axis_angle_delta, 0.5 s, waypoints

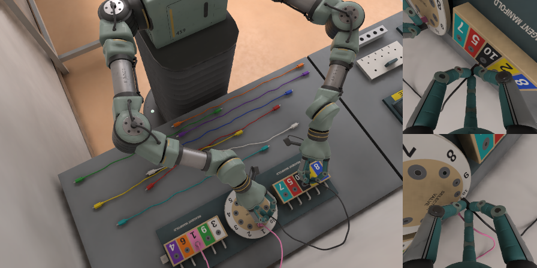R 746 -76 919, 71 26 -66, 62 22 75, 7, tips 0 -16 147, 9 2 144, -8 2 143. L 718 107 919, 64 -38 -67, -57 34 -74, 7, tips 0 17 147, 8 -1 143, -9 -1 143. Base. Camera 716 -299 1868, -30 17 -94, 48 88 0

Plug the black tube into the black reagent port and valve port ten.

right position: -0.1 0.1 -1.4; rotation: -0.66 0.18 -0.73 0.6; gripper: 0.0; thumb: 0.0 0.1 -0.1; index: -1.0 -0.2 -0.5; middle: 1.3 -0.2 -0.7
left position: -0.1 -0.1 -1.6; rotation: 0.24 0.79 0.57 0.4; gripper: 0.0; thumb: 0.0 -0.2 -0.1; index: -1.3 0.3 -0.7; middle: 1.3 0.3 -0.8
base: 0.0 0.0 0.0
